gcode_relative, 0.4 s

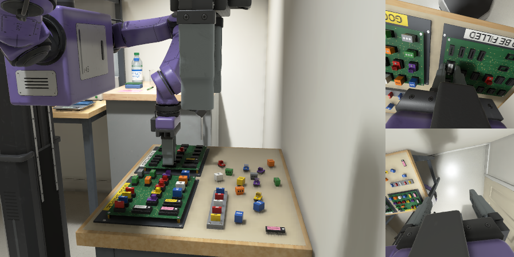R 519 -632 308, 0 0 -100, 0 -100 0, 94. L 363 -86 38, 0 -1 -100, 0 100 -1, 23. Base. Camera 560 -996 357, -14 96 -24, 99 14 -1

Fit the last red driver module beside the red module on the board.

T2 G91 G1 X1.6 Y1.6 Z18.3 A0.0 B-0.1 C-0.7 S27.6
